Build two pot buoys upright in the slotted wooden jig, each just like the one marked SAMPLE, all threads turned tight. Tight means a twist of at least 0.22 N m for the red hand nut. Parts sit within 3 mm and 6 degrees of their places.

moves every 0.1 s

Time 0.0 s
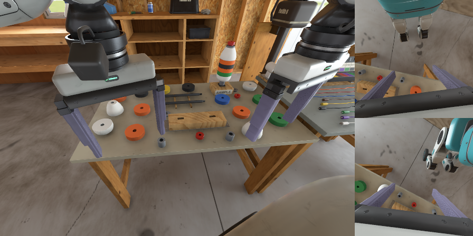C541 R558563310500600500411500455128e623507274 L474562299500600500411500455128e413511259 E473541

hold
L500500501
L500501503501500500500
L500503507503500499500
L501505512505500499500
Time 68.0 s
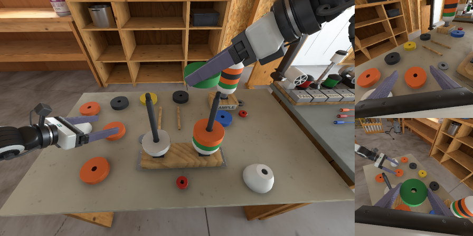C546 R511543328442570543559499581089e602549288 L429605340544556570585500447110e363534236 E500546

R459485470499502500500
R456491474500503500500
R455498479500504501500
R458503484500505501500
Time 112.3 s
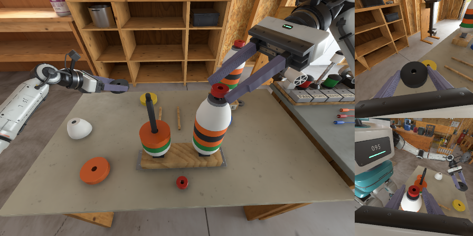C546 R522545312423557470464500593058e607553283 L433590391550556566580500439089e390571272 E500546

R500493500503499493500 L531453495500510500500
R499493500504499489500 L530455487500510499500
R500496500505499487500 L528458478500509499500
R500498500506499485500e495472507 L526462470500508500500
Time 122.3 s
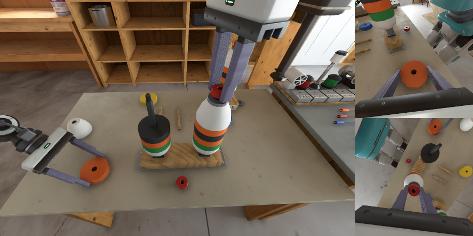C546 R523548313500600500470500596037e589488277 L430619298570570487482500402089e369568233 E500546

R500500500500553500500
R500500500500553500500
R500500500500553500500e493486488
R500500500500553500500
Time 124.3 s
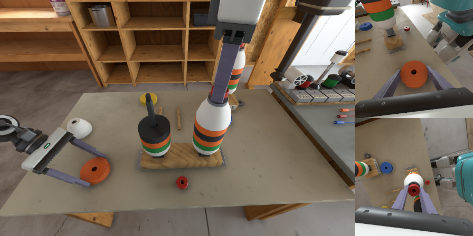C546 R523548313500600500460500408037e578472262 L430619298570570487482500402089e369568233 E500546

hold
R500500500500500500500
R500500500500500500510 L500498500
R500500500500499500500 L500489500
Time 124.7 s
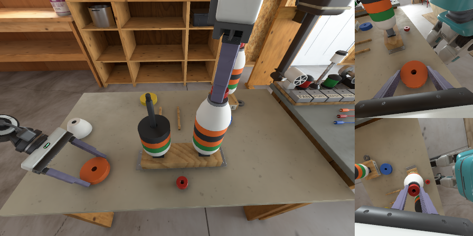C546 R523548313500600500459500409037e578471262 L430619298570570487482500402089e369568233 E500546

R500500500500497500500 L501477501
R500500499500494500500 L503466501
R500500500500488500500 L506458501500499499500
R500500500500472500500 L512453503500497499500
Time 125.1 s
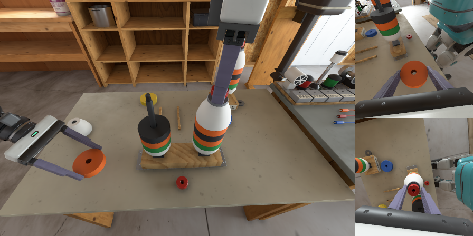C546 R523548313500600500473500404047e579472263 L432603299571570488483500401089e367562234 E500546

R500500500500457500500 L517452504500496500500
R501500500500450500500 L521453505500496500500
R501500500500448500500 L522454505500495499500
R500500500500448500500 L523454505499494498500
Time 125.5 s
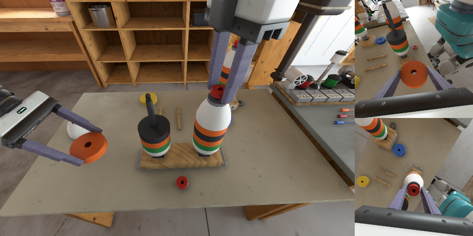C546 R523548313500600500547500412047e584478269 L441582301571570493491500400089e367559238 E500546

R500500500500448500500e507512511 L523454505500494499500
R500500500500448500500 L523454506500495499500
R500500500500448500500 L523454506500495499500
R500501500500448500500 L524455505500495499500
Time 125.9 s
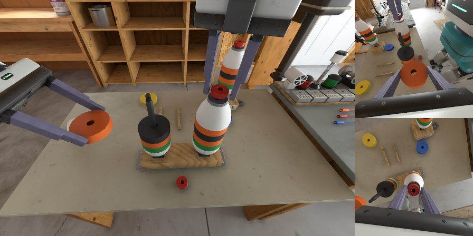C546 R523548313500600500596500471047e588484274 L451562303571570499499500400089e370558249 E500546

R500501500500448500500 L523455505500494499500
R500500500500448500500e504511508 L523454506500494499500
R500500500500448500500 L526456507500493499500
R500500500500448500500 L533466508500491500500
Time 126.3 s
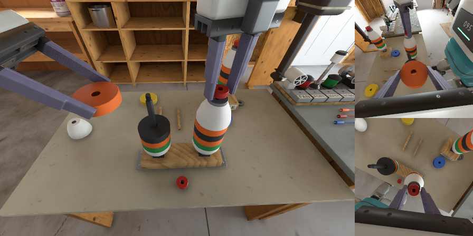C546 R523548313500600500588500547047e590489278 L462543306571570506509500400089e376552265 E500546

R500500500500448500500 L541477510500489500500
R500500500500449500500 L544490511500488499500
R500500500500449500500e501510507 L542500510501488499500
R500500500500448500500 L534504508501490499500
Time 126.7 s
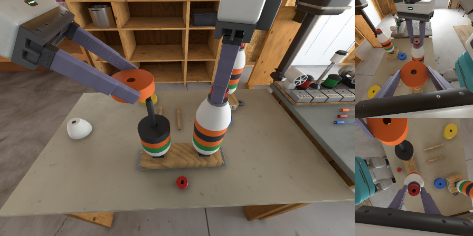C546 R523548313500600501530500595047e591495282 L481540310569570519526500403089e385547277 E500546

R500500500500448500500 L524503506500493499500
R500501500499448499500 L513502504500496499500
R500501500500448499500e498509507
R499500500500448500500e500503502
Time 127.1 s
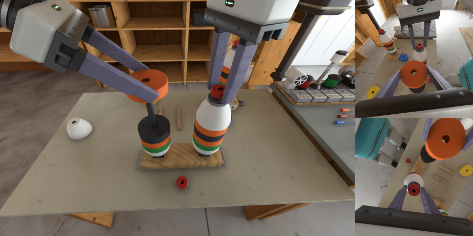C546 R523548313500600500453500588047e591500285 L485541312568570522531500405089e388546281 E500546

R500500499500448500500e500500500
R500500500500448500500e499501501
R500500500500448500500e499499500
R500500500500448500500
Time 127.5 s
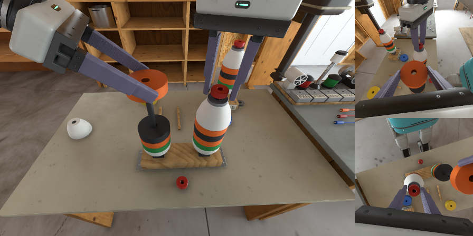C546 R523548313500600500404500530047e591500285 L485541312568570522531500405089e388546281 E500546

R500500500500448500500e499498499
R500500500500448499500
R500499500500448500477e498504503
R500500500499448500500
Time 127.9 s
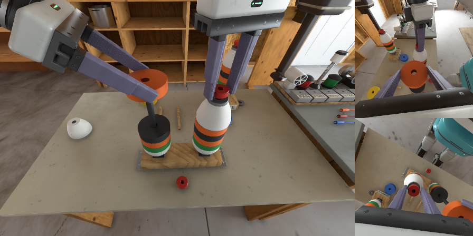C546 R523548313500600500408500462047e591501286 L485540312568570522531500405089e388546281 E500546

R500500500500452500500
R499501500500470500500
R500500500500489500500
hold
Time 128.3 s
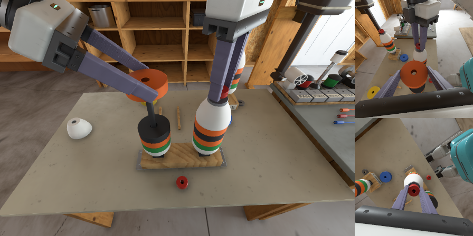C546 R523548313500600500435500424037e590504288 L485540312568570522531500405089e388546281 E500546

hold
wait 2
R500500500500522499500e501493496 L500506500
R500501500500544499500e501482490 L500512501
R500501500500552500500e501478487 L499515501
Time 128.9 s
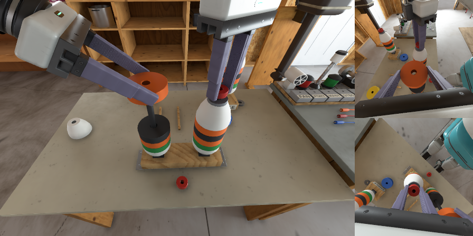C546 R523548313500600500419500441037e590501286 L485542312568570522531500405089e387548280 E500546

R501501500500553500500 L499517500
R501501500500553500500e499486491 L500519500
R500500500500553499500 L500521501
R500501500500553499500 L500528500
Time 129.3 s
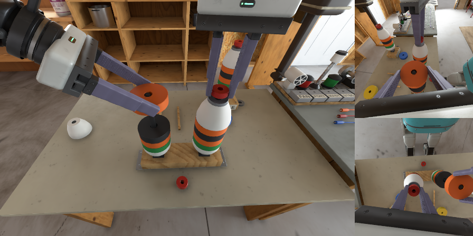C546 R523548313500600500403500526037e590494281 L485551312568570522531500405089e385552276 E500546

R501500500500553500500e498487492 L500534500
R501501500500553500500 L500535500
R500501500500553499500 L500532500
R500501500500553499500e494486490 L500525500
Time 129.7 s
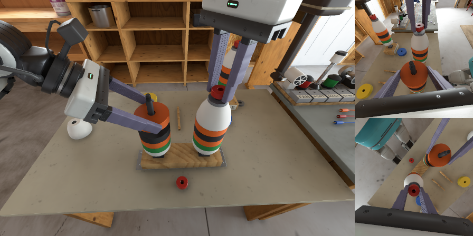C546 R523548313500600500452500587037e590489278 L485566312568569522531500405089e382560270 E500546

R501501500500553500500 L500517500500500500522
R501501499500553500500 L500508500
R500501500500553500500e493486489 L500503500
R500501500499553500500
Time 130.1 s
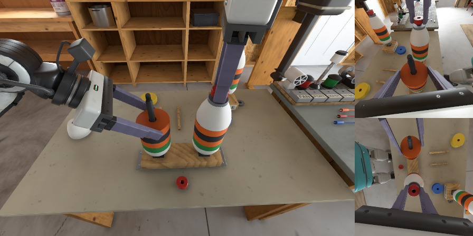C546 R523548313500600501529500596037e587483273 L485571312569569522530500405101e381562268 E500546

R500501500499553500500
R500501499500553500500e490485487
R500501499500553500500
R500501499500553500500e492490491
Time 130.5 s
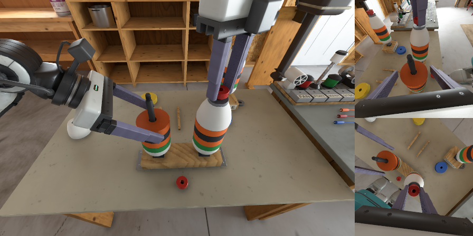C546 R523548313500600500589500546037e584477268 L485571312568569522530500405111e381562268 E500546

R500501500500553500500e496495496
R500501500500552500500e499499499
R500501500500552500500e501501502
R500501500500553500500e501502502
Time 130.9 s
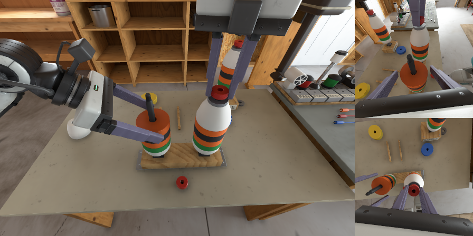C546 R523548313500600500595500469037e583476267 L485571312568569522531500405111e381562268 E500546

R500501500500553500500e500501501
R500501500500553500500e499500500
R500501500500553500500e499499499
R500501500500553500500e497497497
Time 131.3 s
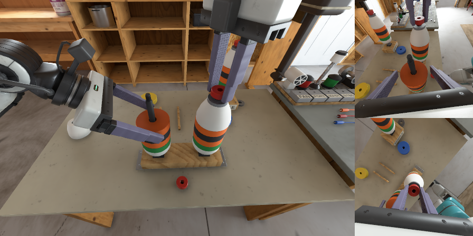C546 R523548313500600500544500410037e583476267 L485571312568569522531500405111e381562268 E500546

R500501500500553500500
R500501500500553500500
R500501500500549500500
R500501500500531500500
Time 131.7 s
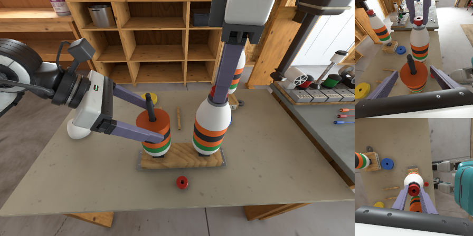C546 R523548313500600500468500405037e579472262 L485571312568569522531500405111e381562268 E500546

hold
hold
hold
R500500500500499500510 L491491498
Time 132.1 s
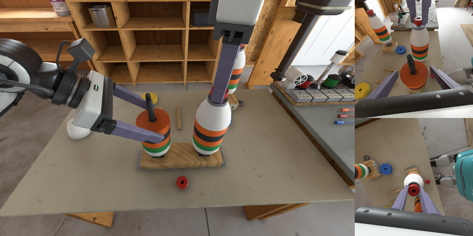C546 R523548313500600500459500409037e578471262 L485571312568569522531500405111e381562268 E500546

R500500500500497500500 L481483496500499500497
R500500500500493500500 L469482496499498501500
R500500500500487499500 L460486500499496502500
R500500501500472500500 L454499509499493503500
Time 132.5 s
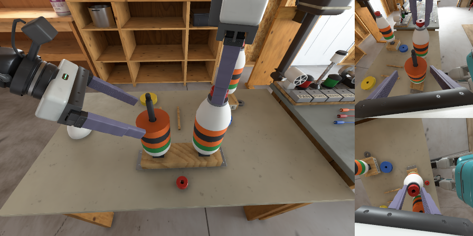C546 R523548313500600500465500406047e579472262 L475564311567570523533500406111e374556260 E500546

R499500501500457500500 L452515517498490504500
R500500501500450500500 L452522521497488505500
R500500500500448500500e511512512 L451524522498488505500
R500500500500448500500 L451524521498488505500
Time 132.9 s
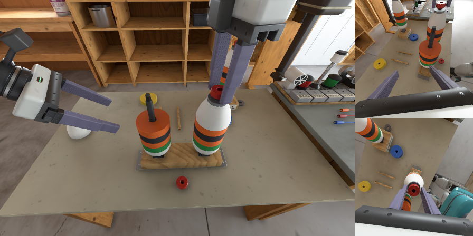C546 R523548313500600500538500407047e584477268 L451572319558575532549500413108e367552246 E500546

R500500499500448500500 L452523521497488505500
R500501500500448500500 L452523521497488505500
R500501500500448500500 L452523521497488505500
R500500500500448500500e505512509 L452523520497488504500
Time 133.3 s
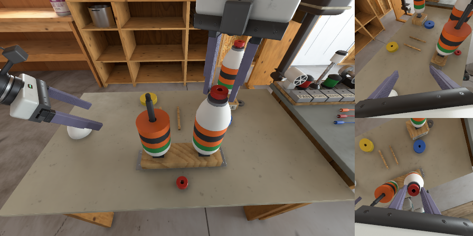C546 R523549313500600500592500461047e587484274 L430582328546580538564500423108e365548239 E500546

R500500500500448500500 L452523520497488504500
R500500500500448500500 L451523520497488504500
R500500500500448500500 L452523520496488504500
R500500500500448500500e503511509 L454523519496488504500
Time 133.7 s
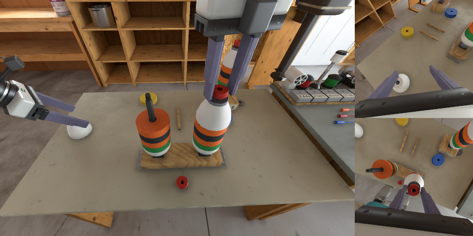C546 R523548313500600500592500538047e590489278 L409591337535585540576499435108e365549239 E500546

R500500500500448500500 L456521518497489504500
R500500500500448500500 L463517515498491503500
R500501500499448500500 L473513511498493502500
R500500500499449499500e500510507 L486507506
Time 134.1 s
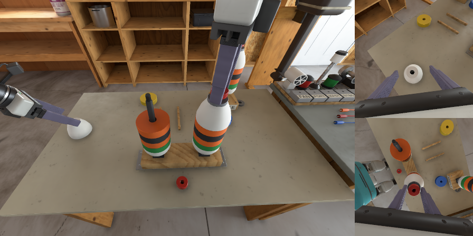C546 R523548313500600500547500588047e591495282 L394599343527587541584500445108e366552242 E500546

R500500500500449500500
R500500499500448500500
R500501500500448500500 L500500500
R499500500500448500500e499509506
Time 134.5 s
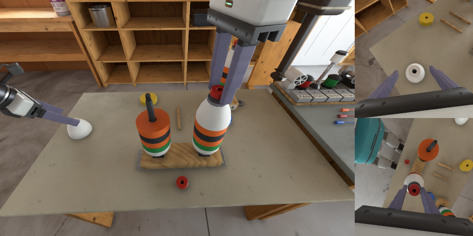C546 R523549313500600500462500593047e591500285 L392600344526588541585500447108e366552242 E500546

R500500500500448500500e499499500 L500500500
R500500500500448500500
R500500500500448500500e500500500
R500500500500448500500e499498499
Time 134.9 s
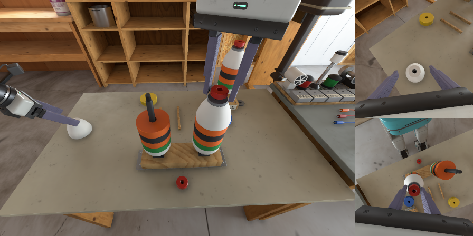C546 R523549313500600500408500539047e591501286 L392600344526588541585500447108e366552242 E500546

R500499500500448500500e499500500
R500500500500448500500e499499500
R500501500500448500478
R500500500500448500500e499507505
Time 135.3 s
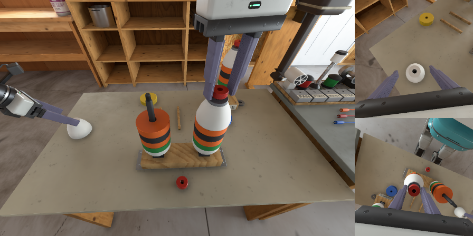C546 R523548313500600500407500462047e591501286 L392600344526588541585500447108e366552242 E500546

R500500500500451499500
R500500500500469499500
R500500500500489500500
hold
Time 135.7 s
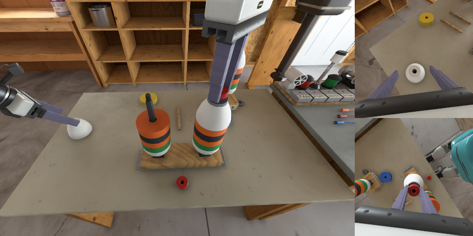C546 R523549313500600500435500424037e590504288 L392600344526588541585500447108e366552242 E500546

hold
hold
hold
R500500500500522500500 L501509501
R500500500500545500500e501489494 L501518502
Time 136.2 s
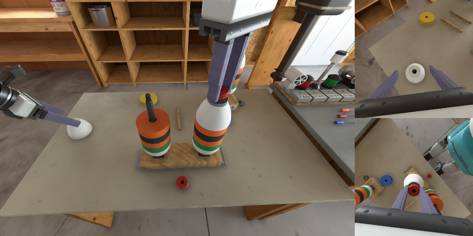C546 R523549313500600500419500441037e590503287 L392603344526588541585500447108e366553242 E500546

R500500500500553500500 L501525502
R500500500500553500500 L501527503
R500500500500553500500e500488492 L502528503
R500500500500553500500 L502527503
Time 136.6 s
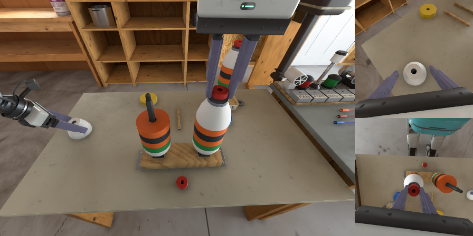C546 R523549313500600500401500517037e591498284 L393614345526588541585500447108e367556243 E500546

R500500500500553500500 L501522502
R500500500500553500500e499487492 L501516502500500500469
R500500500500553500500 L501509501
R500500500500553500500
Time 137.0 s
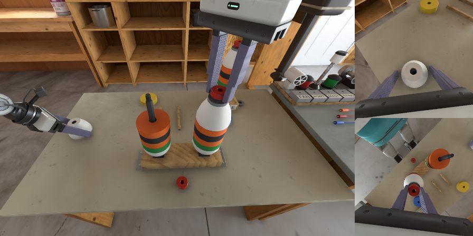C546 R523549313500600500443500582037e590493281 L393620346526588541585500447108e368559244 E500546

R501500500500553500500e497487490
R501500500500552500500
R500500499500553499500
R500500499500553499500e494485490
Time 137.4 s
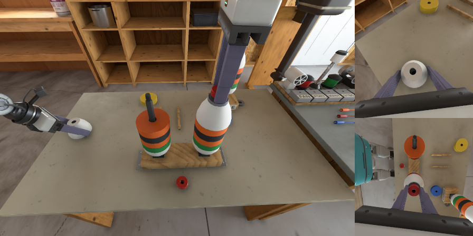C546 R523549313500600500519500598037e589488277 L393620346526588541585500447089e368559244 E500546

R500500500500553500500
R500500500500553500500e493486489
R500500500500553500500
R500500500500553500500
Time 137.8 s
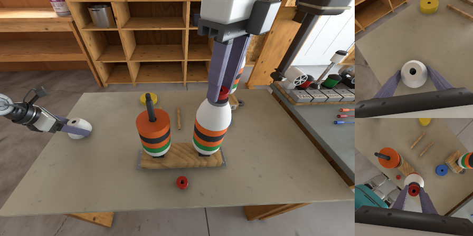C546 R523549313500600500578500563037e586481272 L393620346526588541585500447089e368559244 E500546

R500500499500553500500e490485487
R500500499500553500500
R500500500500552500500e494492492
R500500500500552500500e498498499
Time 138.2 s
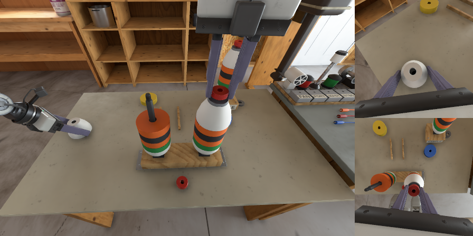C546 R523549313500600500598500479037e583476267 L393620346526588541585500447089e368559244 E500546

R500500500500553500500e498498499
R500500500500553500500e499499499
R500500500500553500500e500500500
R500500500500553500500e500500500
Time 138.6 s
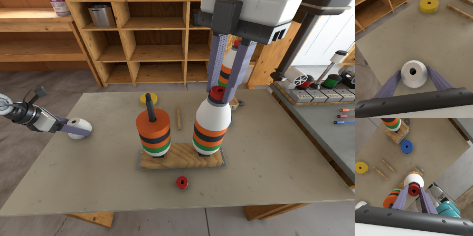C546 R523549313500600500553500415037e583476267 L393620346526588541585500447089e368559244 E500546

R500500500500553500500e499499499
R500500500500553500500
R500500500500553500500
R500500500500549500500
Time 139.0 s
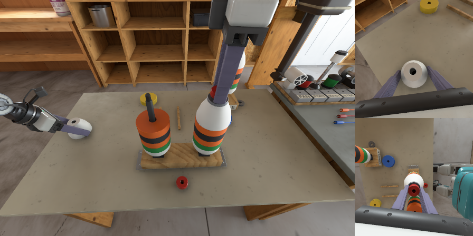C546 R523549313500600500485500401037e580473264 L393620346526588541585500447089e368559244 E500546

R500500500500531500500
hold
hold
R500500500500500500500
R500500500500500500510 L500498500
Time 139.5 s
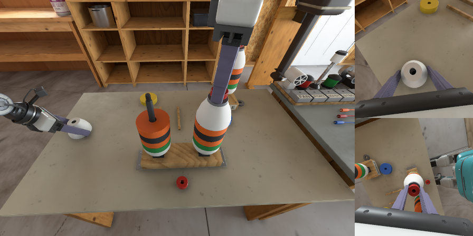C546 R523549313500600500459500409037e578471262 L393620346526588541585500447089e368559244 E500546

R500500500500499500500 L500489500
R500500500500497500500 L501477499
R500500499500494500500 L505465498500501500500
R500500499500488500500 L512458496500502500500
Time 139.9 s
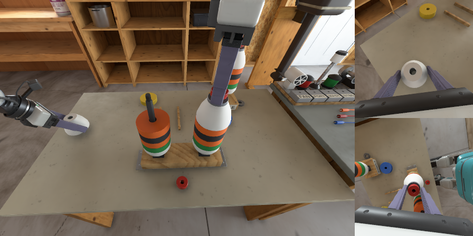C546 R523549313500600500463500407047e579472263 L394611345526588541584500447089e367556244 E500546

R500500500500472500500 L521457493500504500500
R501500501500455500500 L529460490500506500500
R501500500500448500500 L534462487499507500500
R500500500500447500500 L537464487499507500500
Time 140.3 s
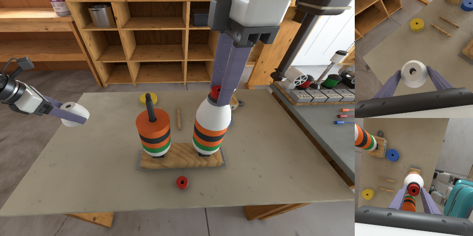C546 R523549313500600500521500402047e583476267 L406593341528588539580500440089e367552245 E500546

R500500500500446500500 L538465487500508499500
R500501500500446500500e508513511 L537465487500508499500
R500501500500447500500 L537465486500508500500
R500500500500447500500 L537465486500507500500
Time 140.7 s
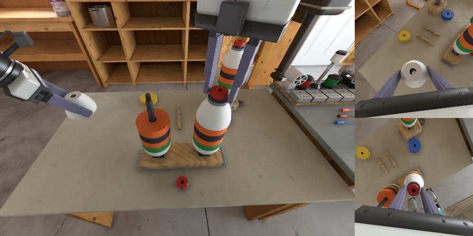C546 R523549313500600500585500448047e587482273 L422578335532588535573501432089e369552252 E500546

R500500500500446500500 L537466486500507499500
R500500500500446500500e505512510 L537466486499508499500
R500500500500447500500 L537465487499508500500
R500500500500447500500 L537465487500507500500
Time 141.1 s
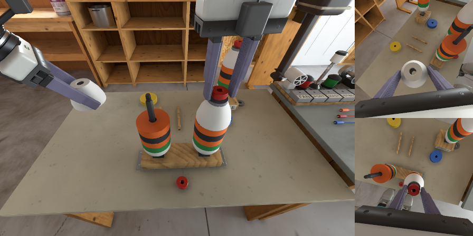C546 R523549313500600500597500526047e589489278 L438562329536588531565500424089e375550264 E500546

R500500500500446500500 L537465486500507500500e514478525
R500500500500446500500 L537465486500508499500e511469520
R500500500500447500500e501512507 L537465486500508499500e512466518
R500500500499447500500e502505503 L539468486500508499500e517470519
